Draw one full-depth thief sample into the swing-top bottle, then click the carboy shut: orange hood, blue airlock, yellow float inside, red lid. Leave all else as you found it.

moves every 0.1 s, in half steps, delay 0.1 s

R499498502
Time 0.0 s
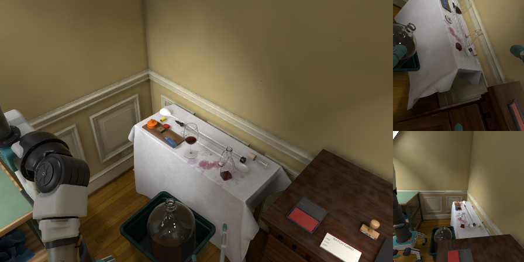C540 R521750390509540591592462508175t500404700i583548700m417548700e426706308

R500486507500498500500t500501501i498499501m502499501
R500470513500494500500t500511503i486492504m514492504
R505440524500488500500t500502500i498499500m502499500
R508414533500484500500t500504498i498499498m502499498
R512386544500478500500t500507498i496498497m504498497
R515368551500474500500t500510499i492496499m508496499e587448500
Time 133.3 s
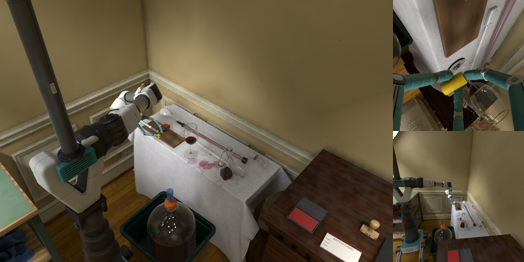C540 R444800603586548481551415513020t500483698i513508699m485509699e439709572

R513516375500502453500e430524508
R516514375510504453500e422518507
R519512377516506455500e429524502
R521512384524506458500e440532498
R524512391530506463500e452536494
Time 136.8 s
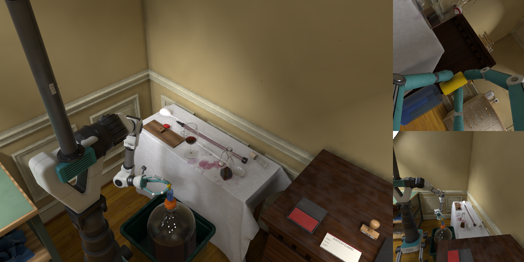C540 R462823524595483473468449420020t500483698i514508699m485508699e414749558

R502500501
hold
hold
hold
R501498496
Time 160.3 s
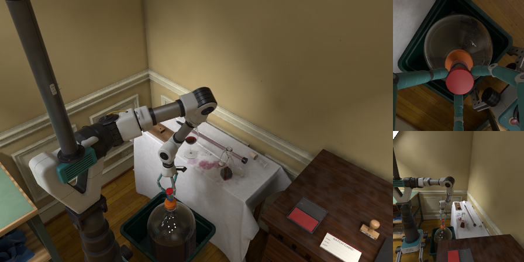C540 R464833523501600499448499414042t500475698i525514699m476514699e503680516

Rt500494500i504503500m496502500
Rt500493501i505503500m495502500
Rt500494501i503502500
R498498499t500497501
R498496499
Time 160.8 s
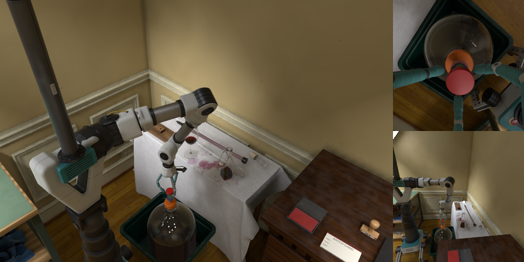C540 R464833523501600499448500414055t500467699i530517699m471516699e503681516

R498482499
R498464499t500496500i502501500m497502500
R498444499t500491500i507504500m493505500
R497432498t500497500i502501500m498502500
R486422505t500495500i505503500m495503500
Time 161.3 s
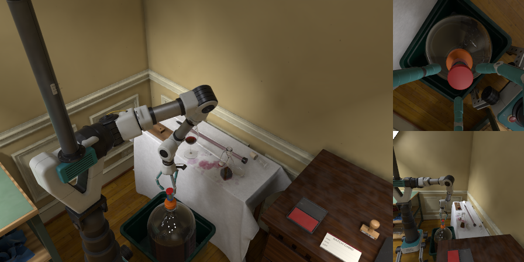C540 R464827523501600499448500414066t500460699i534520699m466520699e503676515

R471416516t500494500i506503500m494503500
R445422534
R424436549
R416452553
R422462549
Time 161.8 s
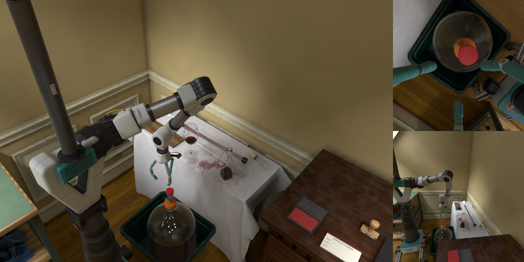C540 R455812529501600499448500414079t500454699i540523699m460523699e501665512

R440472538
R457478525
hold
hold
R496496499
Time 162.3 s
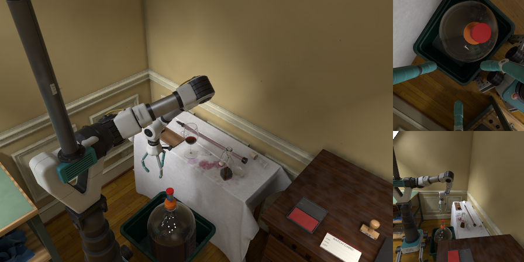C540 R446808536501600499448500414079t500454699i540523699m460523699e500667518

hold
hold
hold
hold
hold
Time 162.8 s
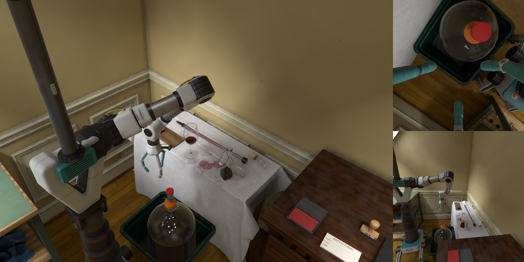C540 R445808536501600499448500414079t500454699i540523699m460523699e500667518

R498500499
hold
hold
hold
hold
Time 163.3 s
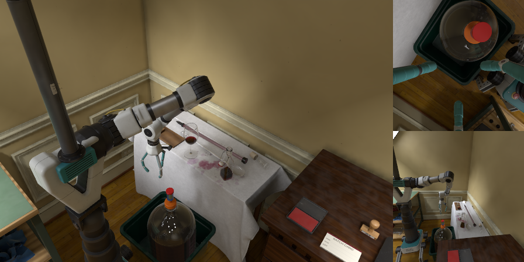C540 R445808536501600499448500414079t500454699i540523699m460523699e500667518

hold
hold
hold
hold
hold
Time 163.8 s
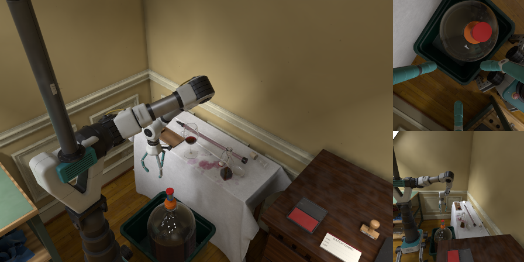C540 R445808536501600499448500414079t500454699i540523699m460523699e500667518

done
